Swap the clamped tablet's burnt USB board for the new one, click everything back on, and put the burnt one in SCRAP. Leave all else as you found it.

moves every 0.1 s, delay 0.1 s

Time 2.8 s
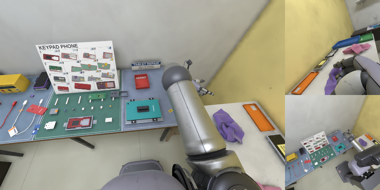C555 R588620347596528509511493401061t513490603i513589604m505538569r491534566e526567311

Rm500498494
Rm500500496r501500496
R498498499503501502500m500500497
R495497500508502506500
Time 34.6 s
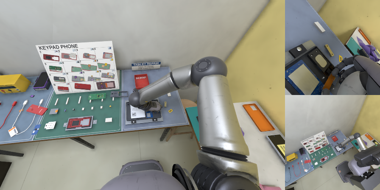C555 R516651328499600505599500514020t513516592i515559593m505537554r492536547e547558310

R500495499
R500495499
R500493499
R499491499
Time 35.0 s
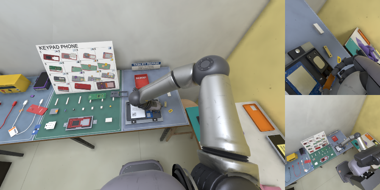C555 R516649328499600505599500514020t513516592i515559593m505537554r492536547e547557310

R499492499
hold
hold
hold
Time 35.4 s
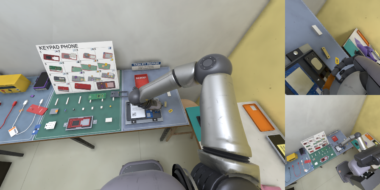C555 R516647328499600505599500514020t513516592i515559593m505537554r492536547e548555310

R512496496501496501500t503516493i502484492m500501499
R526493493502492501500t502515494i501486493
R545494489503487502500t502514495
R558499485503485502500t501513495i501487494
R563510483503483502500t501512495e561494475
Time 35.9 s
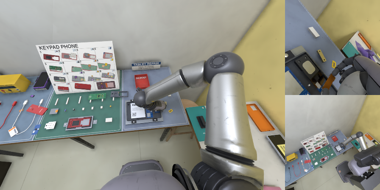C555 R526645326497600507597501524020t514516592i514559592m505538553r492536547e560551305

R559519483502483502500i502488495
R541526487502486502500
R523528492501491501500t500511496
R508521496501495501500
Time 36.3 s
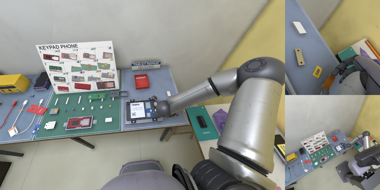C555 R543651322492599509591503541020t515516591i514559593m505538553r492536547e573553300

hold
hold
hold
hold
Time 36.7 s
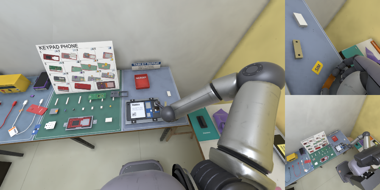C555 R545655321492599510590503544020t515516592i514559592m505538553r492536547e574554300

R499500500t499506498i501494498
R499499500t500501500i500500501
Rt500498500i500502500
R499497500t500497500i500503500
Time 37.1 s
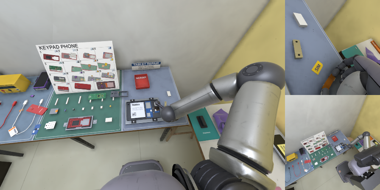C555 R545655321492599510590503544020t515516592i514560593m505538553r492536547e574554300

R499494500t499495500i499505500
R498490500500499499500t498496499i499507499m500499504r500499503
R495482501502492497500i499505499m500500505r500499504
R491476504505482495500t499500499m500500505r500499505
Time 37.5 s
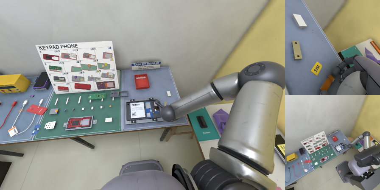C555 R544654321492599509590503544028t514511591i513566592m505538555r492535549e574552299

R483475509507473493500m500500505r500499505
R475477514508466491500m500499504
R469483518509463490500m500499503
R465487520509462490500m500499502r500500501e477491508
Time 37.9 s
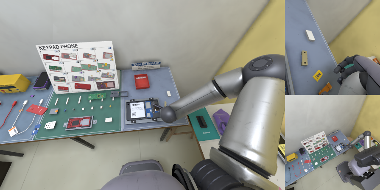C555 R540647324495599514576494565029t513511590i513567592m505537560r492534554e571547299

R463492521509462491500
R463495521509462491500
R463499521510462491500
R465502520510463491500
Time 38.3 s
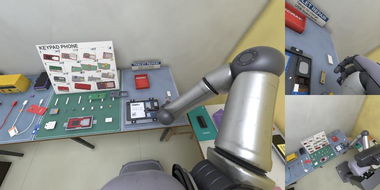C555 R527643332498597524534478591028t513512590i513567592m505536562r492534555e561545302

R471508517509466492500
R478512512507471493500
R487511506505480495500
hold
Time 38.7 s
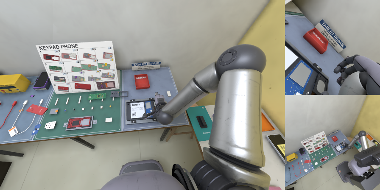C555 R518646338497594533496467594028t513512590i513567592m505536562r492534555e556547305

hold
hold
hold
R500502499t500502500i500498500
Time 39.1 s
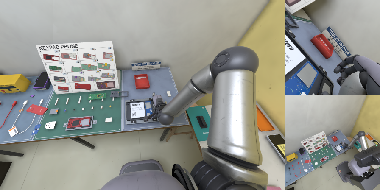C555 R518647338496594534490466593028t513512590i513567592m505536562r492534555e555547306

R500505499t500505500i501495499m500500498r500500499
R500508499t500502500i500498500m500501500r500500501
R499508500t500499500i500501500m500500501r500500501
R499506500m500500501
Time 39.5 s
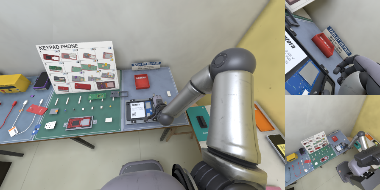C555 R518649338496594534490466593024t513514591i513565591m505537562r492534556e555550306

R499503500
R499502501
R499501504
R499501506
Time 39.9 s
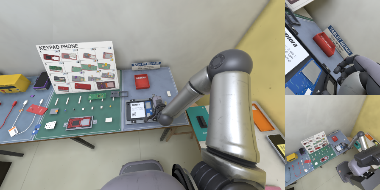C555 R518650339496594534490466594026t513513590i513566591m505537562r492534556e555550307

R499501507
R499499505505500501500
R499497504510500501500
R499496503513500501500t501501500
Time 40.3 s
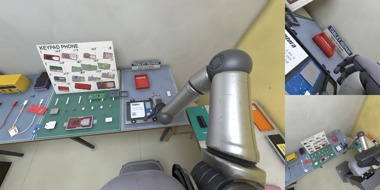C555 R517649340495593537490463592028t513511591i513566591m505537562r492534556e555551308

R499495502514500501500
R500494502514500501500t501503499
R499494502513500502500t500504498e500514504
R499495502t500505497e502511502
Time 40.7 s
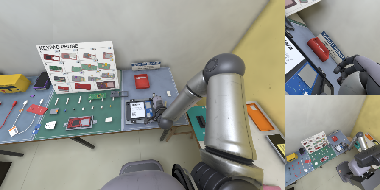C555 R517648340494587550491450586029t514510592i513566591m505537562r492534556e554555309

hold
Rt501504498
hold
hold
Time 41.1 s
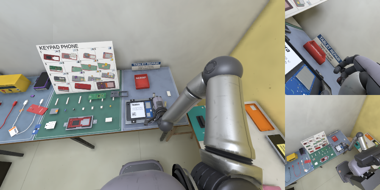C555 R517647340494585553491447584025t514514590i513566591m505537562r492534556e555556309

Rt500501500
Rt499498500i500502500
R499503503494501499500t499498501
R499505501487501498500t498498500
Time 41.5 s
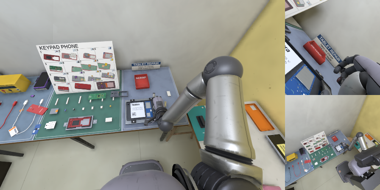C555 R517647340493585553491447584027t514513590i513567591m505537562r492534556e555556309

R500506499481500497500t498498500
R500506498478500498500
R500505499479499498500t499499500
R500503500480499499500
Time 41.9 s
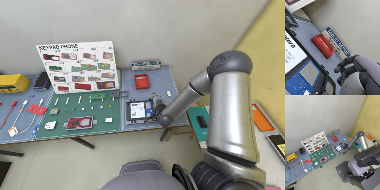C555 R518650339496595531490468594029t512511590i513568591m505537562r492534556e556549306

R499502502481498499500t501500500
R499502503481498500500
R499502504482498500500
R500502503483498500500
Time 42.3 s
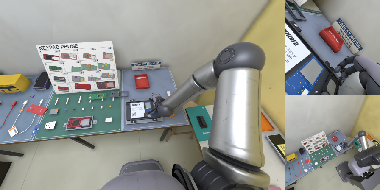C555 R518651339496599513488487598029t513511591i513568591m505537562r492534556e555544304

R500501502488499500500
R499501501
hold
hold
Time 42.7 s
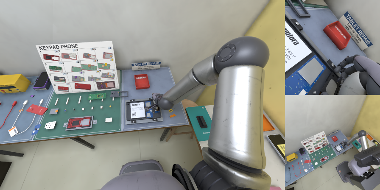C555 R518651340496600500487500599029t513511591i513568591m505537562r492534556e553540303

hold
Rt500505500i500495501
hold
Rt500503500
Rt500501500i500499500
Rt501505499i501495499m500500499r500500498
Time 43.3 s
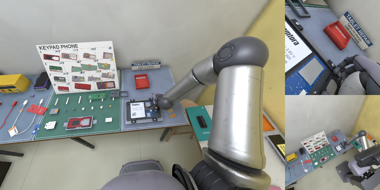C555 R518651339496600500487500599026t513512591i513565591m505537562r492534555e553540303

Rt500508498i501492497m500500497
R499500499t500510498i501491497r500500497
R499498499m500500497
R499494500m500500497r500500498
R500488500r500500498
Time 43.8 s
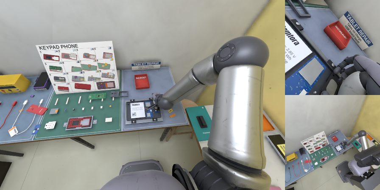C555 R518651339496600499487500599026t513513591i513565591m505537558r492534552e553540303

R500487500m500500497r500500498
R500490499
Rm500500498r500500498
Rm500500498r500500498
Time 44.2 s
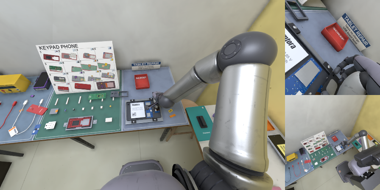C555 R518648339496600500487500599026t513513591i513565591m505537555r492534550e553537301

hold
Rm500501498r500501498
R499499501500501500500
R498495512499504500500
R499492526499509501500
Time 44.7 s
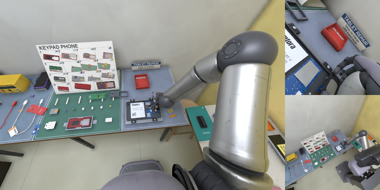C555 R518647340496600499488500599026t513513591i513565591m505538553r492535548e552537301

R499492544499514501500r499501499
R499497557499517502500e464507508
R499507564499519502500e456518513
R498516562499518502500
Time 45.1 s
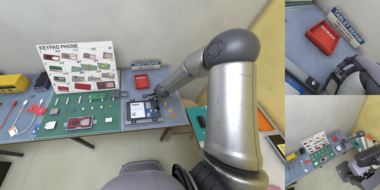C555 R518646357494600498506502600026t513513591i513565591m505538553r491536547e541538303

R497523545500514502500
R497525526501510501500
R499519509
R500510502
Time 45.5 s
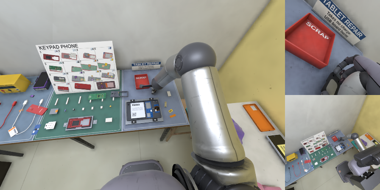C555 R518654368492600499520503598026t513513591i513565591m505538553r491536547e531548307

hold
hold
hold
R500499499t500505499i501495499
R500498499t500501500i500499500
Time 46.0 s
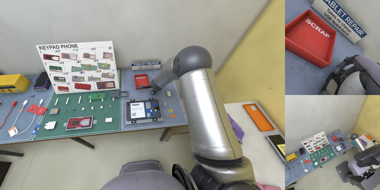C555 R518655369492600499520502598026t513513591i513565591m505538553r491536547e531548308

Rt500498500i500502500
R499497499t499497500i499503500
R499494499t500497500i500504500m500500501r500500501
R499491499i500503500m500499504r500499504
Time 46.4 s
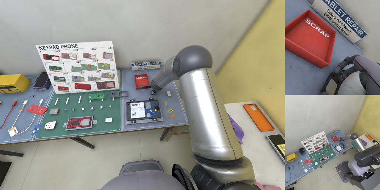C555 R518654369492600499520502598030t512510591i513568591m505538553r491536547e531548307

R500492499m500500505
R500495499m500500505r501499505
Rm500500505r501499504
Rm500499504r500499504
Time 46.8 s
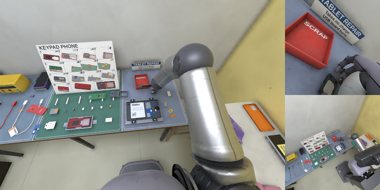C555 R518653369492600499520502598031t513509591i513570591m505537559r492534552e530546307

hold
Rr500500502
R500495495500499500500t501507499i501492500m500500501
R500487488501497500500t501511499i501488500
R502482475502494499500t501510499i501488500
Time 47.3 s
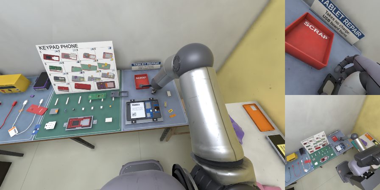C555 R518652369492600499520502598029t513511591i513568591m505536562r492534555e530546307

R503480459503491499500t501509500i501490500
R503483447503490499500i501495500
R503487440501489499500i500496500
R503493438498489499500i500499500
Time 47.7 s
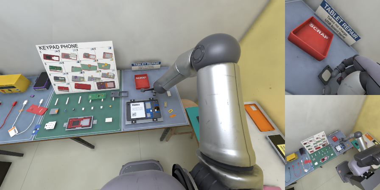C555 R519646355493600502510499599009t514523591i515554592m505536562r492534556e544537302

R503499438495489498500t500498499i501495499m500500499r500500499
R503505447494490498500t500499500i500499500m500501500r500499500
R502512461495492498500t500501499i500498499m500501500r500499500e511504500
R501513476496495498500t500506498i500496498m500500499r500500499e508508504
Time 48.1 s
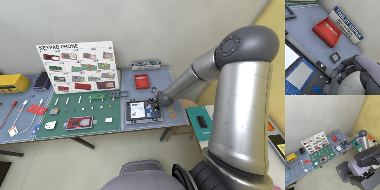C555 R520646336495600497498503600009t515523591i515551591m505537562r492533555e551534300

R500510488t500501500i500499500m500500501r500501500e504507504
Rt500503499i500498499m500500499r500501499e501503502
Rt500500501i499503501m500500501r500500501
hold
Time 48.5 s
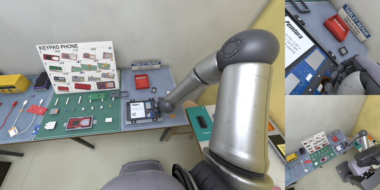C555 R521649332497600494495506600004t515527589i515549590m505537561r492534555e551536300

hold
R500502500
R500505501
R500507500
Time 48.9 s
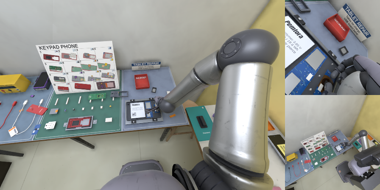C555 R521650332497600494495506600005t515527590i515552591m505537562r492534556e552536301

R500507500501499500500
R500506500
R500504500
R499503499500500500500
